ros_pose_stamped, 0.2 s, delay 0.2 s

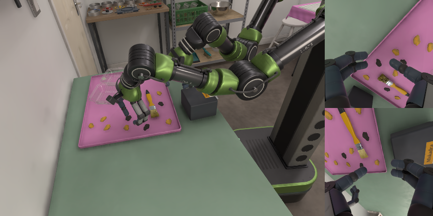R 606 170 961, 19 11 -98, -98 3 -19, 48, tips 0 -33 130, 12 32 131, -12 32 131. L 770 296 929, 6 11 -99, 70 -72 -4, 43, tips 0 30 129, 12 -30 130, -12 -30 130. Base. Camera 657 825 1411, 1 -77 -64, -100 5 -7
right_pose: {position: {x: 0.6057, y: 0.1704, z: 0.9612}, orientation: {x: -0.695, y: 0.710, z: -0.028, w: 0.105}}
right_gripper: {position: 0.0481}
right_thumb: {thumb_x: 0.0000, thumb_y: -0.0332, thumb_z: 0.1296}
right_index: {index_x: 0.0115, index_y: 0.0321, index_z: 0.1308}
right_middle: {middle_x: -0.0115, middle_y: 0.0321, middle_z: 0.1308}
left_pose: {position: {x: 0.7697, y: 0.2958, z: 0.9290}, orientation: {x: -0.925, y: -0.374, z: -0.051, w: 0.041}}
left_gripper: {position: 0.0431}
left_thumb: {thumb_x: 0.0000, thumb_y: 0.0303, thumb_z: 0.1293}
left_index: {index_x: 0.0115, index_y: -0.0298, index_z: 0.1302}
left_middle: {middle_x: -0.0115, middle_y: -0.0298, middle_z: 0.1302}
base: {forward: 0.0000, left: 0.0000, turn_left: 0.000}

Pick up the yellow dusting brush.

right_pose: {position: {x: 0.5910, y: 0.1575, z: 0.9509}, orientation: {x: -0.703, y: 0.711, z: -0.002, w: 0.002}}
right_thumb: {thumb_x: 0.0000, thumb_y: -0.0333, thumb_z: 0.1297}
right_index: {index_x: 0.0115, index_y: 0.0323, index_z: 0.1309}
right_middle: {middle_x: -0.0115, middle_y: 0.0323, middle_z: 0.1309}
left_pose: {position: {x: 0.7713, y: 0.2835, z: 0.9115}, orientation: {x: -0.910, y: -0.415, z: 0.002, w: -0.001}}
left_gripper: {position: 0.0427}
left_index: {index_x: 0.0115, index_y: -0.0299, index_z: 0.1301}
left_middle: {middle_x: -0.0115, middle_y: -0.0299, middle_z: 0.1301}
